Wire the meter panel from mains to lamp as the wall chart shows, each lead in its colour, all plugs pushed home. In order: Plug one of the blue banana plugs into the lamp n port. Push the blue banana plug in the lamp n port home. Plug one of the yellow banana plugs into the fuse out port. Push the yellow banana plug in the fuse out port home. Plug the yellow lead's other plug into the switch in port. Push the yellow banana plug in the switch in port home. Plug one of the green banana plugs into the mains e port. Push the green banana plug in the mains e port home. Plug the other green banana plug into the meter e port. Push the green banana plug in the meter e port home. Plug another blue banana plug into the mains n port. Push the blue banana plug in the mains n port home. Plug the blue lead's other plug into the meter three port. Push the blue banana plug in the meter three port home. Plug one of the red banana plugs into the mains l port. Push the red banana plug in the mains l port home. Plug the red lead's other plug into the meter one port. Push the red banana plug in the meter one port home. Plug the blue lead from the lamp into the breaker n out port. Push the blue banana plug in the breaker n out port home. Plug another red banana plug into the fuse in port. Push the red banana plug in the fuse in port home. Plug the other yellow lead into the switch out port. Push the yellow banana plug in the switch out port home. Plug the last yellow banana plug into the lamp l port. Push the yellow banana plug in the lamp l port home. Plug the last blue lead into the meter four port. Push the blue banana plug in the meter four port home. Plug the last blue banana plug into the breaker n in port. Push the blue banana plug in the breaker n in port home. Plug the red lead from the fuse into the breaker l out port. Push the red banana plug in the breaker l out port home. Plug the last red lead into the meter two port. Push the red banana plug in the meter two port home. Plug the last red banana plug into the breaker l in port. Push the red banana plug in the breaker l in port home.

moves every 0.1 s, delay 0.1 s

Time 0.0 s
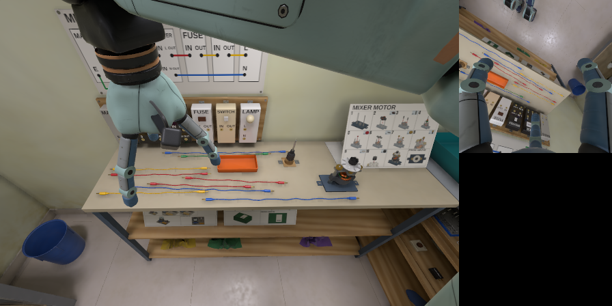C545 R473557304500600501400500494142t500418647i571541647m429541647e542509252

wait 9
R501501502t500501500i499500500m501500500
R506506511500501503500t500512500i490494500m510494500
R511512523499501506500
R517518534499501509500t500510499i491495499m509495499
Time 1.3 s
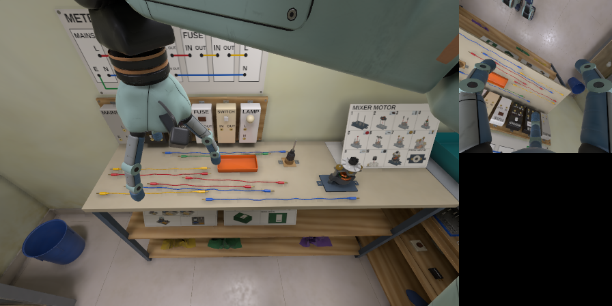C545 R475560309495600500400495495128t500428647i562536647m438536647e543509253

R521522541500502511500t500507499i491495499m509495499
R522523543500502512500t500506500i490494500m510495500
R522522544500502512500t500505500i490494500m510494500
R521522543500502511500t500506500i489494500m511494500
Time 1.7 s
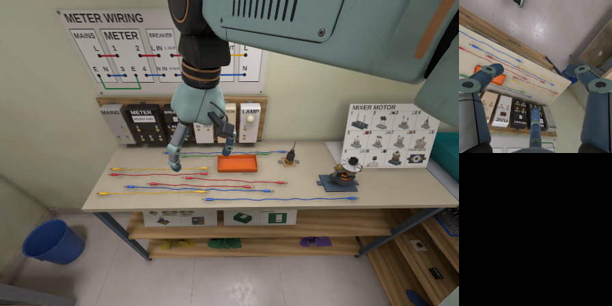C545 R483569325480598499402480497108t500436647i553530647m447531647e545509254

R519521539501502510500t500507500i490494500m510494500
R515516530501502508500t500508500i490494499m510494499
R510510520501502505500t500509500i490494495m510494495
R505505509t500509500i490494491m510494491
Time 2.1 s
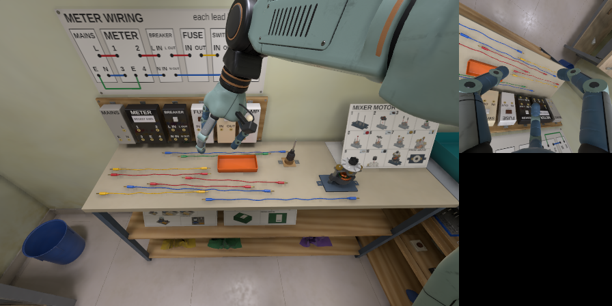C545 R490577340467594499406467500083t500444647i540523646m460523646e544511260

R501502502500500501500t500509500i488493488m512493488
Rt500512495i490494491m510494491
Rt500512492i490495495m510494495
Rt500512489i491495498m509495498
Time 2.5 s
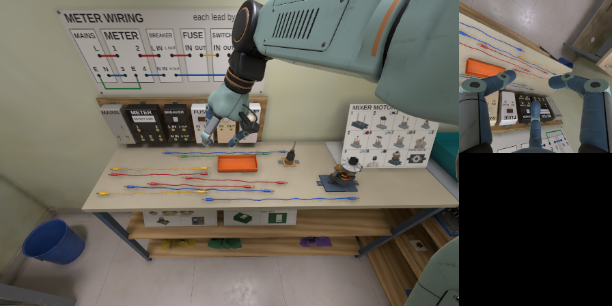C545 R490577342465594500406465500052t500458644i526515634m474515634e545511261

Rt500512490i495497499m505497499
Rt500509494i496498500m504498500
Rt500507498i498499500 B500502500
Rt500505500 B501505500
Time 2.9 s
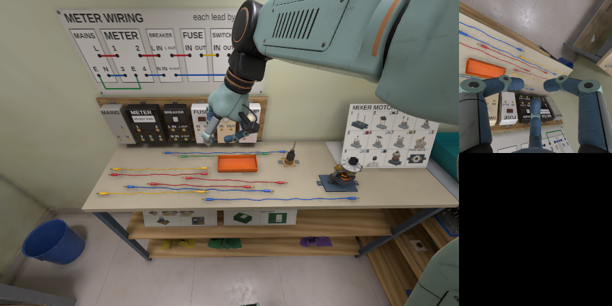C545 R490577341465594500406465500032t500472633i519511633m481511633e545511261

Rt500504500 B502508500
Rt500503500 B503511499
Rt500503500 B504514499
B504517499
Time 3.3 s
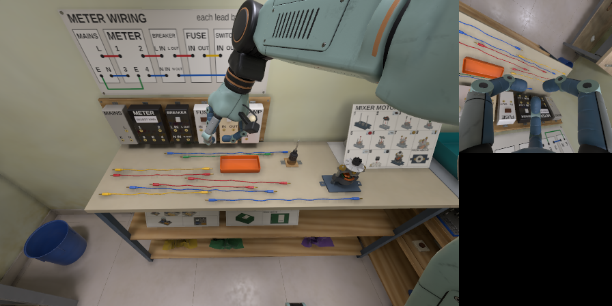C545 R490577341465594500406465500027t500478633i518511633m482511633e544511261

B505520499
B505523499
B506525499
B507527498
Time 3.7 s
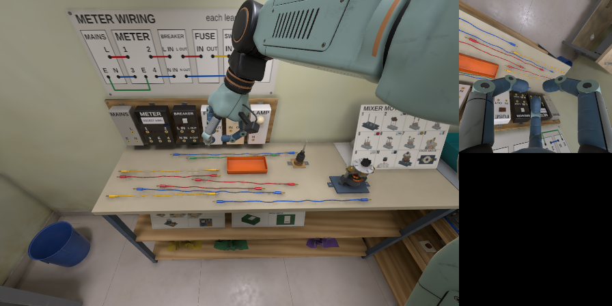C545 R490577341465594500406465500026t500479633i518511633m482511633e545511261

B508530498
B508532498
B508534498
B508535498
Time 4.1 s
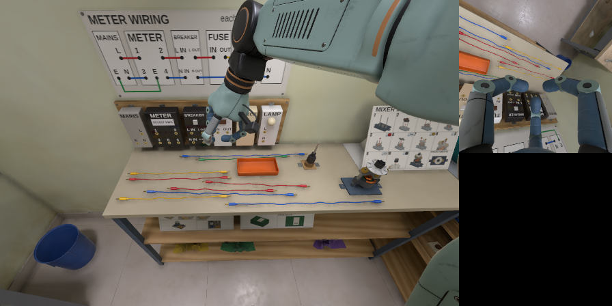C545 R490577341465594500406465500026t500479633i518511633m482511633e544511261

B509536498
B509537498
B509537498
B509538498
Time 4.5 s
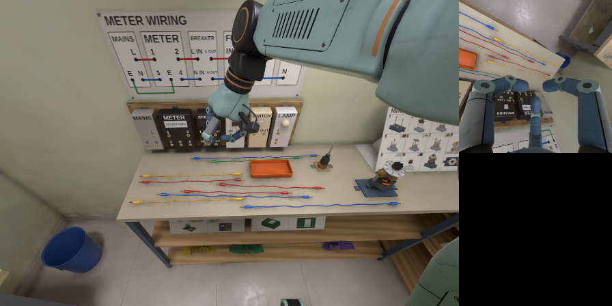C545 R490577341466594500406466500026t500479633i518511633m482511633e547511261

B510539498
B510538498
B509538498
B509538498
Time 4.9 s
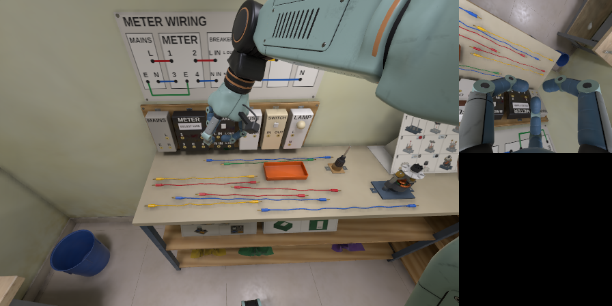C545 R490577341466594500406466500026t500479633i518511633m482511633e547511261

B509536498
B508535498
B508534498
B508532498
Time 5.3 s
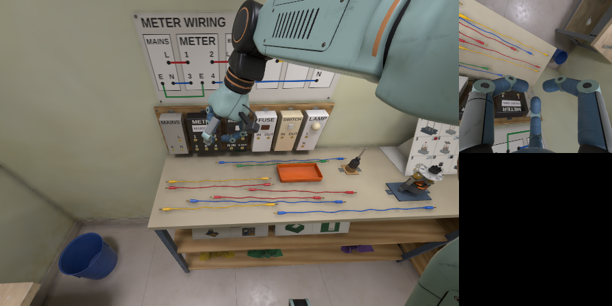C545 R490577341465594500406465500026t500479633i518511633m482511633e546511261

B507530498
B507528498
B506525499
B506523499
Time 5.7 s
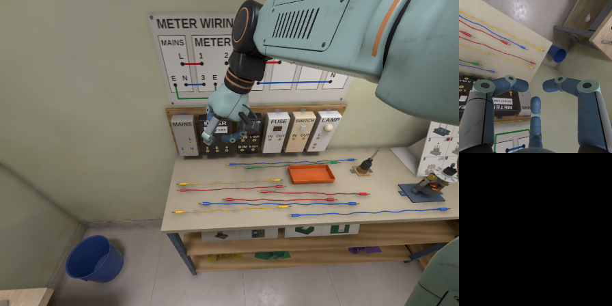C545 R491577341466594500406466500026t500479633i518511633m482511633e546511261

B505521499
B504518499
B504515499
B503512499
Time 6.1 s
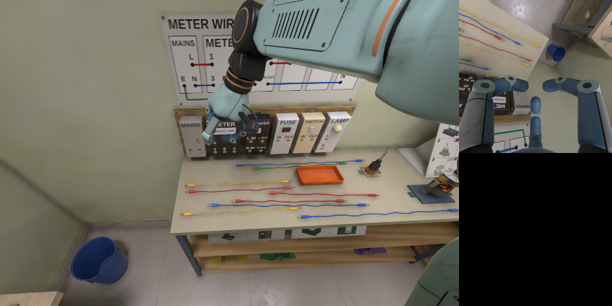C545 R491577341466594500406466500026t500479633i518511633m482511633e546511261

B502509500
B501505500
hold
hold
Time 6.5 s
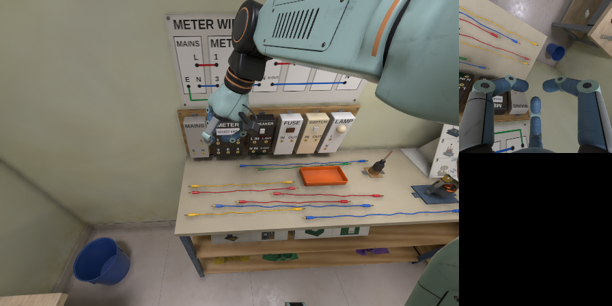C545 R491577341466594500406466500026t500479633i518511633m482511633e545511261

hold
hold
hold
R500502500
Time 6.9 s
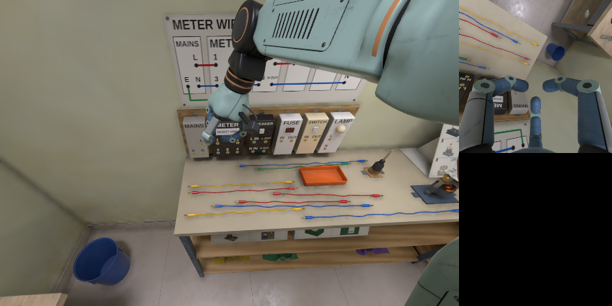C545 R490577341466594500406466500026t500479633i518511633m482511633e545511261

R500506500e500506500
R500512500e500514500
R500518499e500521500
R500522499e500523500
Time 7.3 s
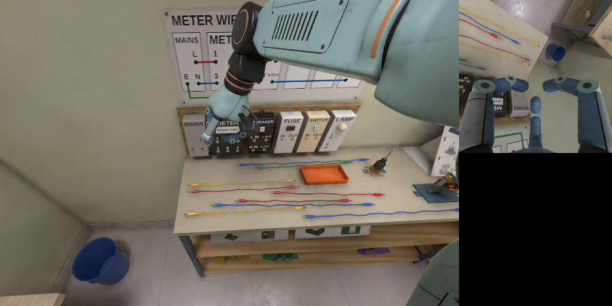C545 R490578341466594500406466500026t500479633i518511633m482511633e545510261

R500526500e500522500
R500523501e500520500
R500520500e500519500
R500519500e500519500
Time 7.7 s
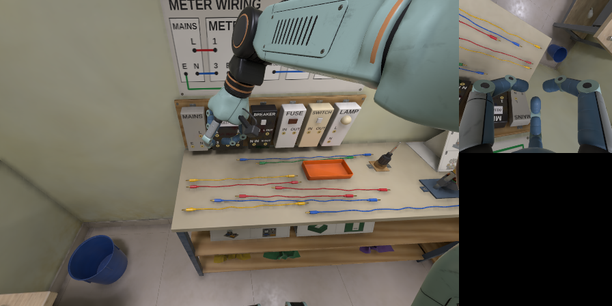C545 R491579341466594500406466500026t500479633i518511633m482511633e545512261

R500520500e500520501
R500520501e500520501
R500520500e500520501
R500519500e501520501
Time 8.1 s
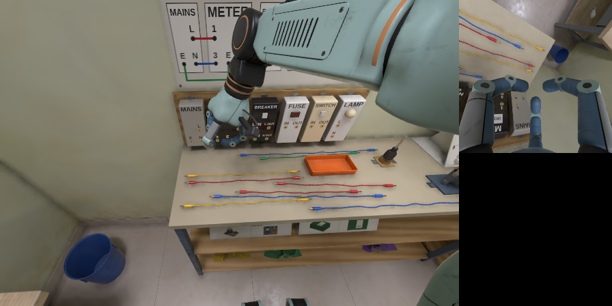C545 R491580340466594500406466500026t500479633i518511633m482511633e545511260

R500520500e501520501
R500521501e501520501
R500521500e501520501
R500520500e501520501
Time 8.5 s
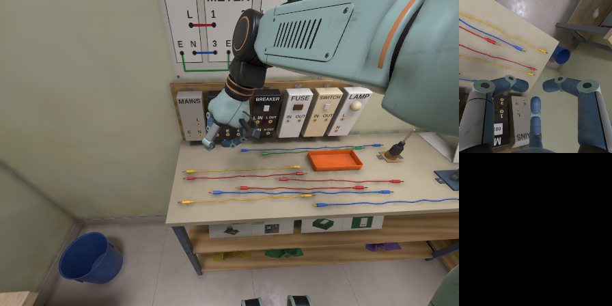C545 R491580339466594500406466500026t500479633i518511633m482511633e545511259

R500516500e502520501
R500510500e502518500
R500504499e501510499
hold
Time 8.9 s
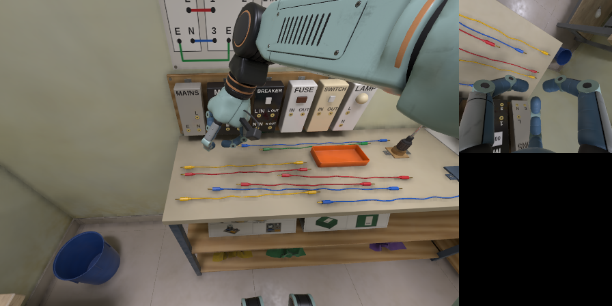C545 R491577336465594500406465500026t500479633i518511633m482511633e546511257

hold
hold
hold
R500512500
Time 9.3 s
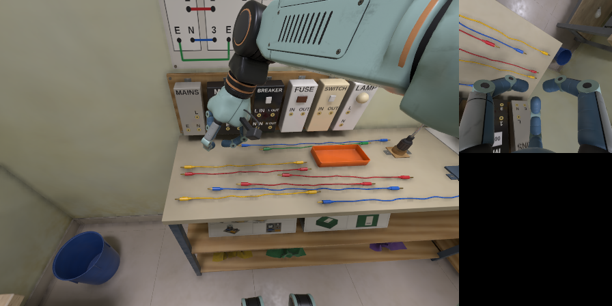C545 R491577336465594500406465500026t500479633i518511633m482511633e546511257

R501525500
R501535501
R501541501
R501544501
